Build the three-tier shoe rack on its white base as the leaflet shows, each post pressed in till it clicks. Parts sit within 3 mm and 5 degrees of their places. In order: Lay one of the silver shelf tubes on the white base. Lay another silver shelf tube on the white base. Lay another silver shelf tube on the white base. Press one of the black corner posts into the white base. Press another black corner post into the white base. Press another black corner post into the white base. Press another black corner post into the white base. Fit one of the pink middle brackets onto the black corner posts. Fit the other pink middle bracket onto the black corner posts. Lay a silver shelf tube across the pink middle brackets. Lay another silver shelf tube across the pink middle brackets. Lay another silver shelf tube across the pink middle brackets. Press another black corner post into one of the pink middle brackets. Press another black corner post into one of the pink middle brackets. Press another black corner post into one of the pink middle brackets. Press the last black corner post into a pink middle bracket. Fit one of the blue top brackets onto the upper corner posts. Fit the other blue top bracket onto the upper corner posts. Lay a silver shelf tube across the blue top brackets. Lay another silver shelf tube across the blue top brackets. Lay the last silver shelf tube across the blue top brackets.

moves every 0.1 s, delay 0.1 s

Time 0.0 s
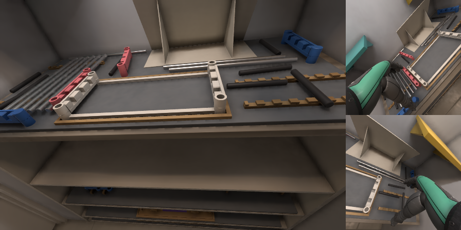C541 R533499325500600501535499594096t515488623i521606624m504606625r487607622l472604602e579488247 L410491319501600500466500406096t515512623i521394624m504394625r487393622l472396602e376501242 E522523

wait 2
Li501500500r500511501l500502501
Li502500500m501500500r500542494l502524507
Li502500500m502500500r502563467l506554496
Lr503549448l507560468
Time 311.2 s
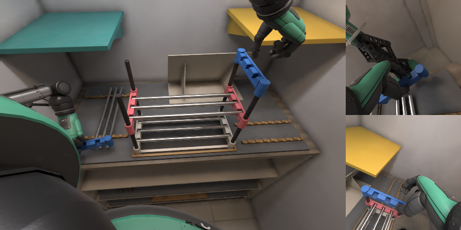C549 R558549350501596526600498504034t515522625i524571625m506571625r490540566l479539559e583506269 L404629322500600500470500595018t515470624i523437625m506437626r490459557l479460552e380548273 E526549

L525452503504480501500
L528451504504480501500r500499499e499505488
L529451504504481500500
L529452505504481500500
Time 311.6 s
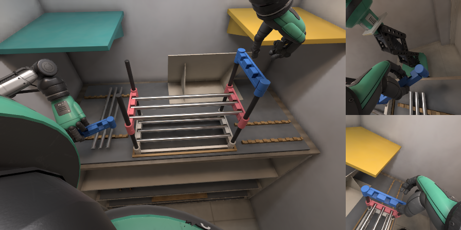C549 R558548350501596526600498504034t515522625i524571625m506571625r490540566l479539559e583506269 L414608324498600506442493581018t515470624i523437625m506437626r490458556l478459551e379552266 E526549

L529453506503480501500
L529454508503480501500
L530456509502480501500
L530458510502480501500e500488516
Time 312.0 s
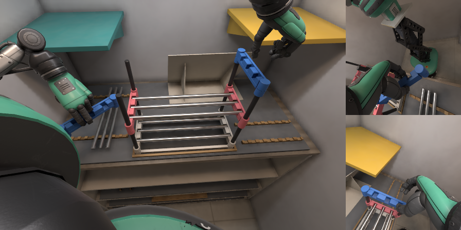C549 R558548350501596526600498504034t515522625i524571625m506571625r490540566l479539559e583506269 L424591326494599510425490565018t515470624i523437625m506437626r490457556l478459551e380553267 E526549

L531459511501480501500
L531459512500481501500
L532458514500481499500
L533459517499481498500
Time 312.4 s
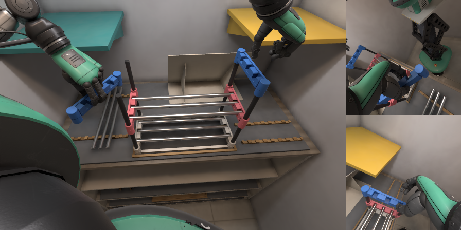C549 R558548350501596526600498504034t515522625i524571625m506571625r490540566l479539559e583506269 L438572331489599509409487539018t515470624i523437625m506437626r490457556l478459551e380547275 E526549

L534462522497483495500
L533466526495486492500
L527476524495486491500
L517489517497483493500
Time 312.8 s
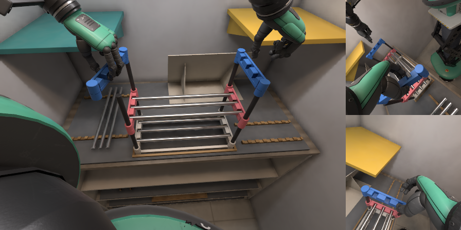C549 R558549350501596526600498504034t515522625i524571625m506571625r490540566l479539559e583506269 L452556340494600503402493517018t515470624i523437625m506437626r490457556l478459551e382535286 E526549

L508502508499483495500
L502509502500485498500
L500509500500490499500
L500505500501495500500
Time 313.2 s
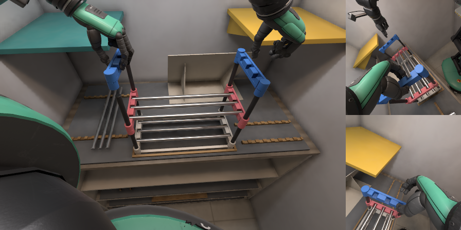C549 R558549350501596526600498504034t515522625i524571625m506571625r490540566l479539559e583506269 L457555344500600499400500495018t515470624i523437625m506437626r490457556l478459551e383535287 E526549

hold
hold
hold
L500504498503501499500
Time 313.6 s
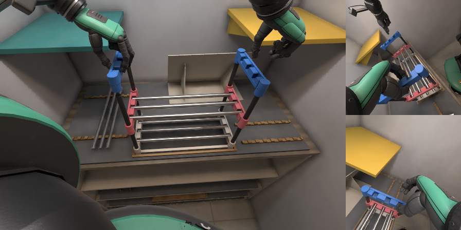C549 R558549350501596526600498504034t515522625i524571625m506571625r490540566l479539559e583506269 L457557345500600499400500490018t515470624i523437625m506437626r490457556l478459551e382536286 E526549

L500508497505502499500
L500508497
L500505499t501483495i500508498
L500504500
